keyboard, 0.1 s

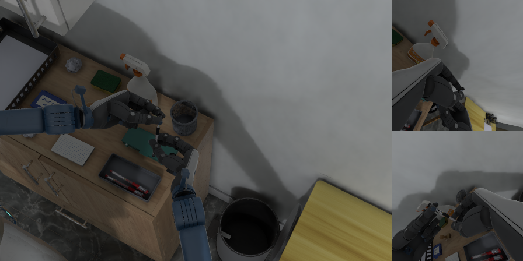R -111 1390 631, -74 18 65, 65 44 62, 2, tips 22 55 176, 33 78 178, 9 79 177, -14 61 79, -31 59 73. L -107 1313 675, 95 13 -29, -19 -49 -85, 0, tips 22 -54 176, 23 -79 177, 9 -64 89, -15 -61 80, -31 -59 72. Camera 2382, 0 90 43, 100 0 0

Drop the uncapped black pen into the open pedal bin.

R> x2 thumb -1 -4 2 index 1 2 1 middle 0 2 1 L> d2 r7 w4 i1 thumb 0 5 2 index -1 -4 2
